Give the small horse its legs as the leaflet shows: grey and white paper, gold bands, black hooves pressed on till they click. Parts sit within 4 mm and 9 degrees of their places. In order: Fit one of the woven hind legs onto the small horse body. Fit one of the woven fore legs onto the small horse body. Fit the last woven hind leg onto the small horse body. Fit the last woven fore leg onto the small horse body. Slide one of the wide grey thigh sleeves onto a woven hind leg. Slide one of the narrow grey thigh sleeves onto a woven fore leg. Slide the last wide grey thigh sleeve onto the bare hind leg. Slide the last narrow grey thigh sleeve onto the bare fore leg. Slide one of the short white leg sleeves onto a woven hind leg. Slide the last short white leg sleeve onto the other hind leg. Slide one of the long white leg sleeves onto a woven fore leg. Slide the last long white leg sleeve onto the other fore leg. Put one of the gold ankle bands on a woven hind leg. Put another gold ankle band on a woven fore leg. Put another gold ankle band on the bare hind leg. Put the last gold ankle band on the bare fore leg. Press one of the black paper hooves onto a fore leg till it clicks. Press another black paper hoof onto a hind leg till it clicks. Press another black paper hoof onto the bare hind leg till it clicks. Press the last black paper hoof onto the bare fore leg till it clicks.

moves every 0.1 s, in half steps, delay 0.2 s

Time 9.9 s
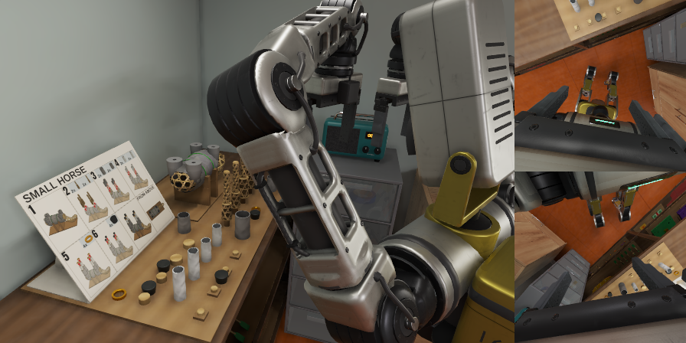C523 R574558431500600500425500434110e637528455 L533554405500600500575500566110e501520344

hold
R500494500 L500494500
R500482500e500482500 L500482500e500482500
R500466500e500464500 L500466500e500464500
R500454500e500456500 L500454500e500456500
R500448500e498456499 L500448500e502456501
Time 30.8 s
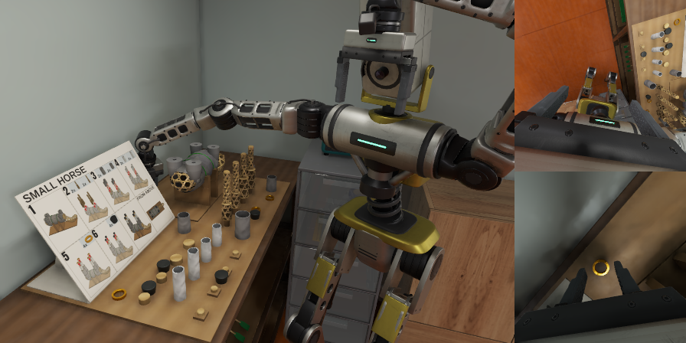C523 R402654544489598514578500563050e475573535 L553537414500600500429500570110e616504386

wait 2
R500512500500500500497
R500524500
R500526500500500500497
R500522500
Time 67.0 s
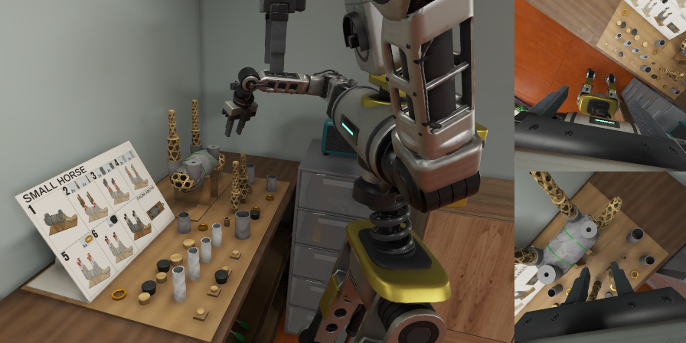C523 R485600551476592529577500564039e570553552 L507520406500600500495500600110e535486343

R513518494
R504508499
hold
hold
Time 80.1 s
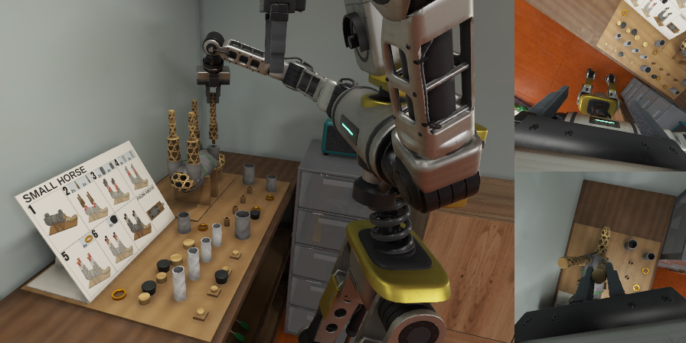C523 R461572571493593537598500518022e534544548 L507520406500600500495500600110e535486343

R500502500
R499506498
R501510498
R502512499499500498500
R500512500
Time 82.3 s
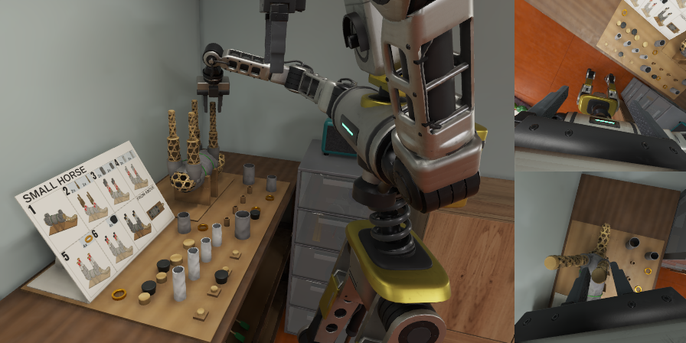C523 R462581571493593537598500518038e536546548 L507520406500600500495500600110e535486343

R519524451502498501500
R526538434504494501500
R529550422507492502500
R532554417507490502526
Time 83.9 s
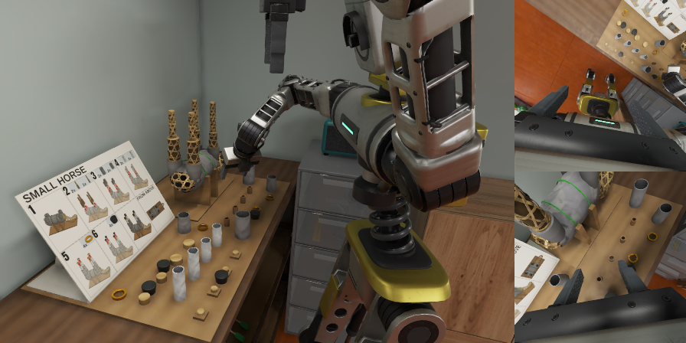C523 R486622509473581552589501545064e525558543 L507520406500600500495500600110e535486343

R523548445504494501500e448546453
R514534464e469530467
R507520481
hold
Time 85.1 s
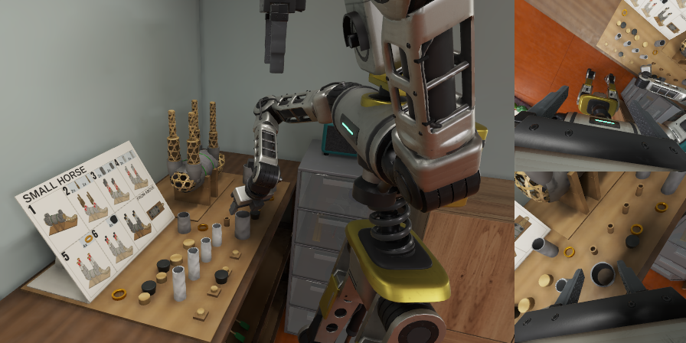C523 R492642494469579554587500550058e512571531 L507520406500600500495500600110e535486343

R500524500
R501514502
hold
hold
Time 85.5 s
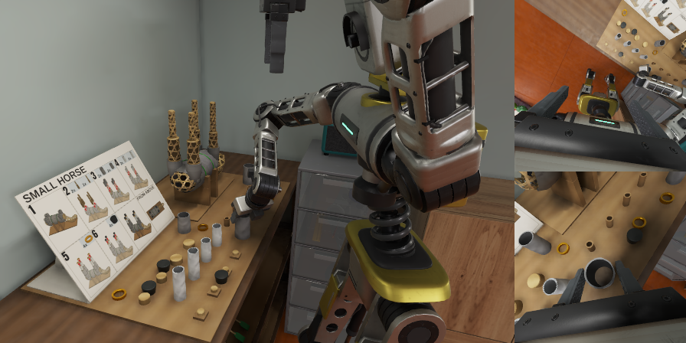C523 R492648494469579554587500550055e512574530 L507520406500600500495500600110e535486343

R500500500498500501497
hold
R500498500500500500497
hold
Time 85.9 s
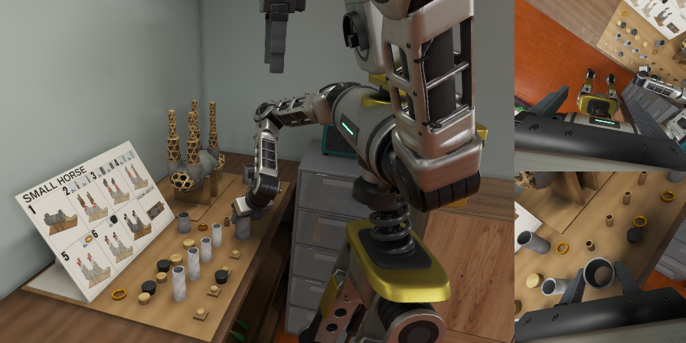C523 R492648494469579553587500550052e513574531 L507520406500600500495500600110e535486343

R499500498500500500497
hold
R500500500500500500497
hold
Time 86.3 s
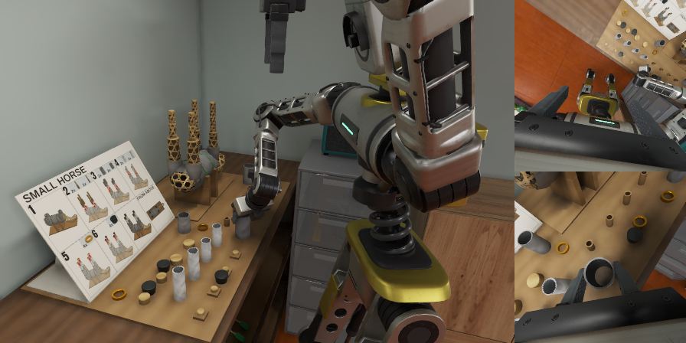C523 R492648494469579553587500550047e513574530 L507520406500600500495500600110e535486343

hold
R500480500
R498456501500500500497
R496434499e500468513
R491416498e498458513
R482404501e500452515
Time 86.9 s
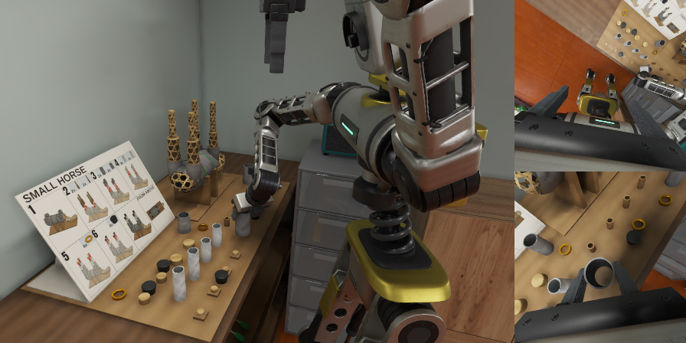C523 R492641494469579553587500550047e513570532 L507520406500600500495500600110e535486343

R471400502e500448513
R465398502
R461398503e497442505
R458400506e497428505
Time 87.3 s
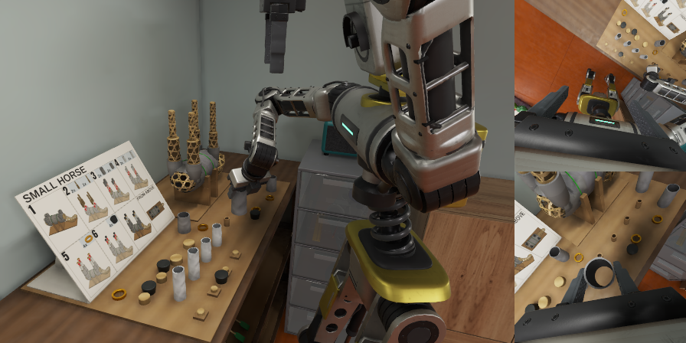C523 R487620494469579553587500550047e513559535 L507520406500600500495500600110e535486343

R455402509e499414498
R454404514e508412500
R453406516e513422496
R450406521e520424496
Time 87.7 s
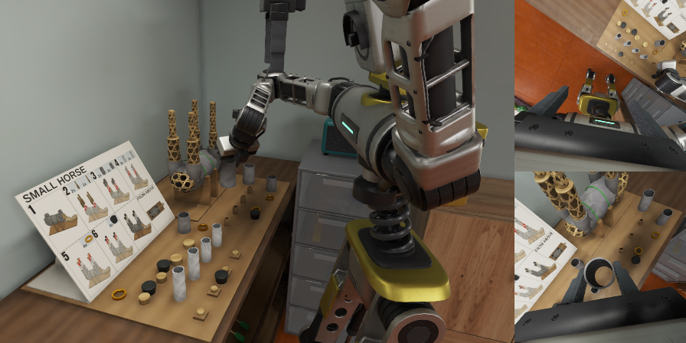C523 R478598496469579553587500550047e514541536 L507520406500600500495500600110e535486342

R449406526e522432496
R449408532
R448412536
R449416547
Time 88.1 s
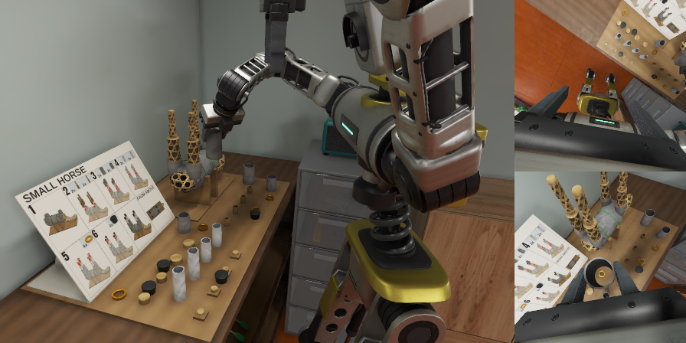C523 R467578501470579553587500550047e518528536 L507520406500600500495500600110e535486343

R450420555502500501500
R453430566
R455440574
R463462578e518498511
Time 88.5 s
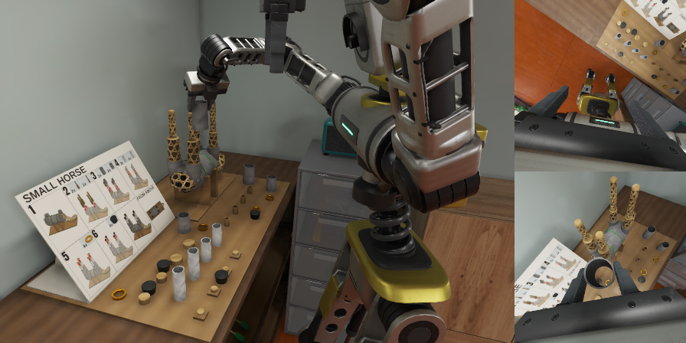C523 R456559512470579553587500550047e521525536 L507520406500600500495500600110e535486343

R472484575e519504513
R485504555
R494516529
R499512511
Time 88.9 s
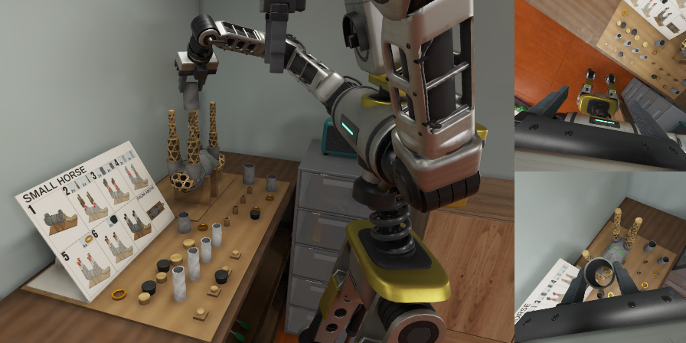C523 R449553528470579553587500550047e524526539 L507520406500600500495500600110e535486343

R499504502
hold
hold
hold
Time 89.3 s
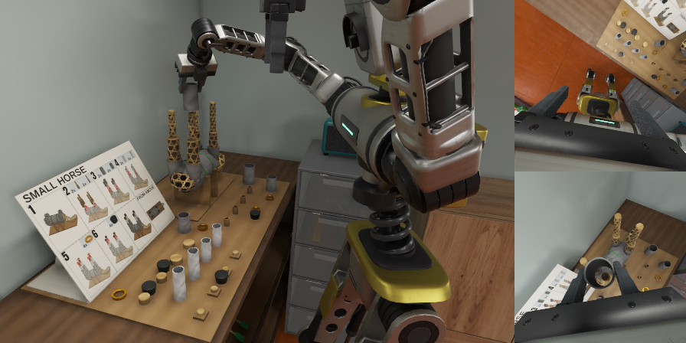C523 R449555531469579553587500550047e525527540 L507520406500600500495500600110e535486343

R501510498
R501518498
R502522499
R501526502498500501500
R501532502
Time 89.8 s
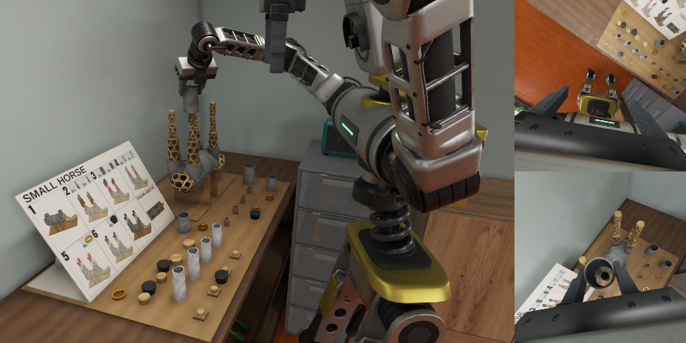C523 R449558530469579553587500550047e525528540 L507520406500600500495500600110e535486343

R500538500
R500552500
R500564500
R500570500
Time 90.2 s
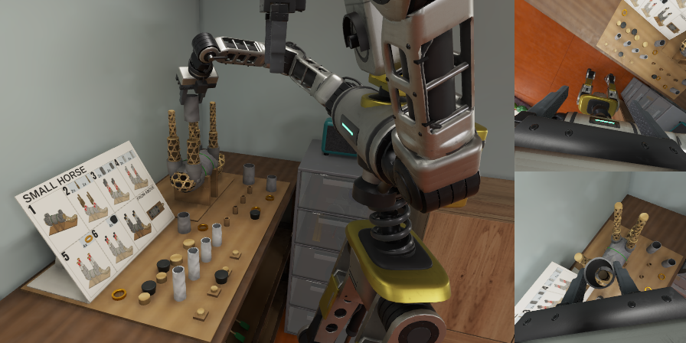C523 R449567530469579553587500550047e525531541 L507520406500600500495500600110e535486343

R499572498e499514502
R500576500
R500574500
R502576499
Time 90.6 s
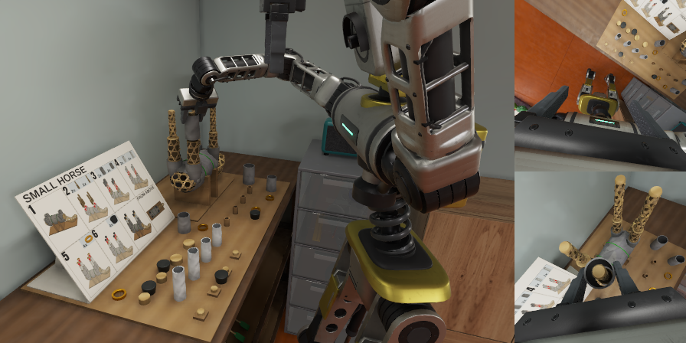C523 R449583530469579553587500550047e525535542 L507520406500600500495500600110e535486343

R500572500
R500556500
R500538500
R500520500
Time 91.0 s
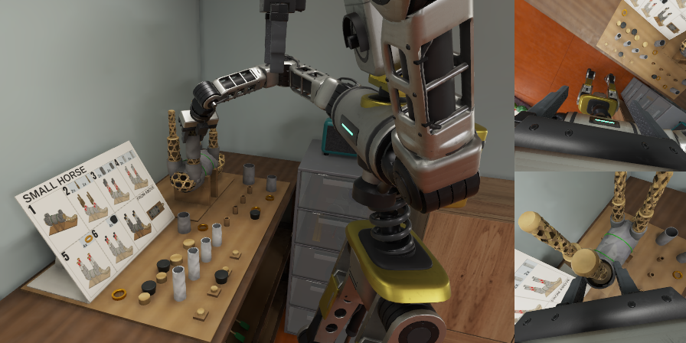C523 R449598530469579553587500550047e524540542 L507520406500600500495500600110e535486343

hold
hold
hold
R500500500499500498516
hold
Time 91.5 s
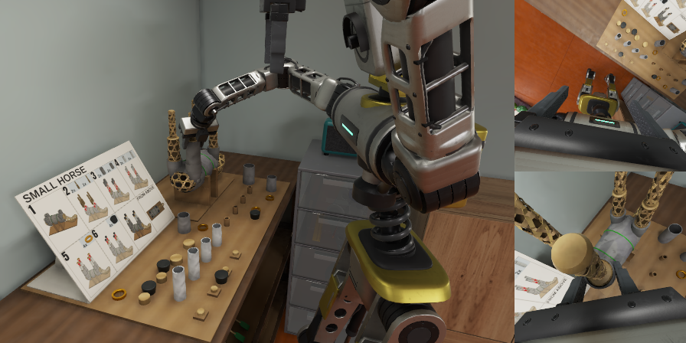C523 R449600530469579553587500550047e523541542 L507520406500600500495500600110e535486343

R499500498500500500500
hold
R504508493
R509522481
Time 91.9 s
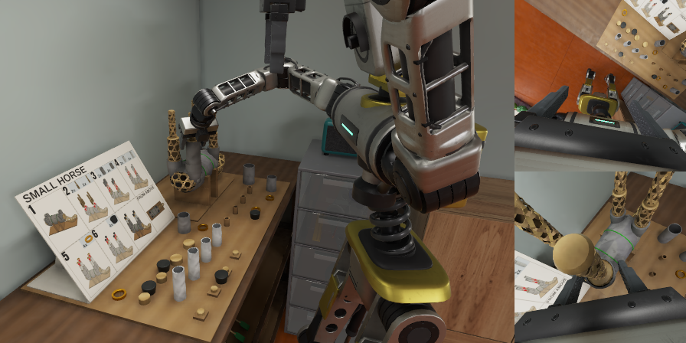C523 R449600530469579553587500550063e523541542 L507520406500600500495500600110e535486343

R516540462e483504491
R526556446e472506483
R529568435e461510476
R523576430
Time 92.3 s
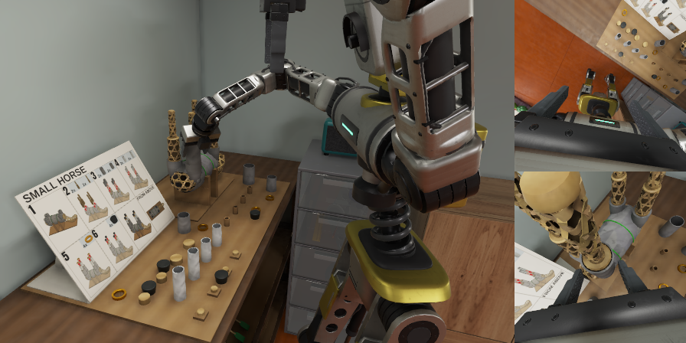C523 R452608523469579553587500550063e519542540 L507520406500600500495500600110e535486343

R506582431500500500497
R489584434
R470578440500500500497
R456570451
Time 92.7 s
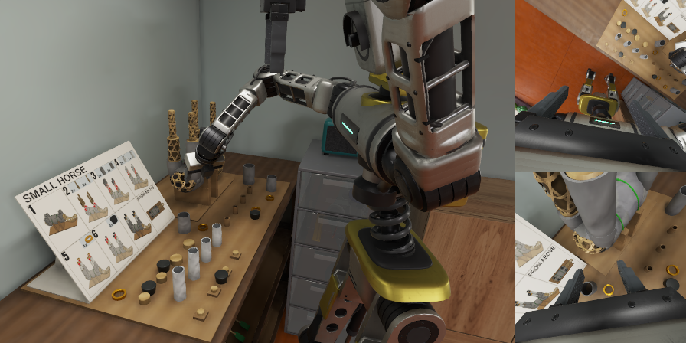C523 R454626508469579553587500550060e507548530 L507520406500600500495500600110e535486342

R456558465
R468540478e474520462
R481522491
hold
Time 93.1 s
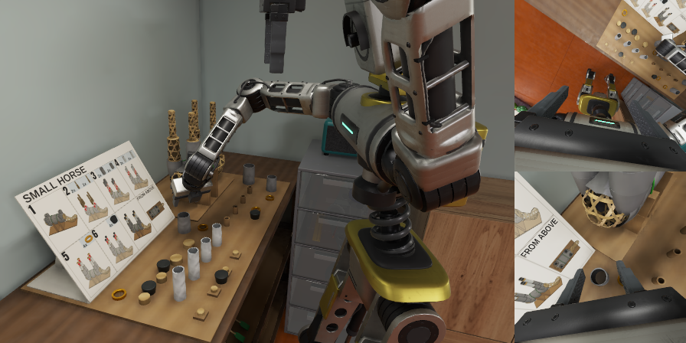C523 R446639500470579554587500550058e498555519 L507520406500600500495500600110e535486343

R498500501500498500497
R500500500500498500497
hold
hold
